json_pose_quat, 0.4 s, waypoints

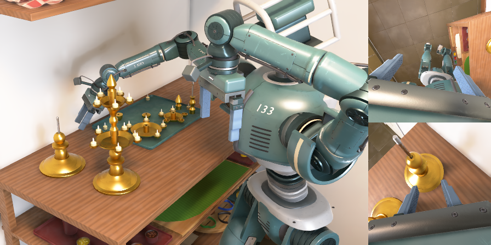R 431 -598 147, 56 -3 -83, -6 -100 0, 49. L 316 157 468, 0 0 -100, 0 -100 0, 110. Base. Camera 796 927 921, -41 -79 -45, -89 45 2
{"right": {"position": [0.431, -0.598, 0.147], "rotation": [0.006, 0.956, -0.030, 0.292], "gripper": 0.049}, "left": {"position": [0.316, 0.157, 0.468], "rotation": [0.001, 1.000, 0.001, 0.000], "gripper": 0.110}, "base": [0.000, 0.000, 0.000]}

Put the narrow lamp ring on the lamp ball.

{"right": {"position": [0.330, -0.704, 0.118], "rotation": [0.026, 0.958, -0.110, 0.263]}, "left": {"position": [0.316, 0.156, 0.468]}}
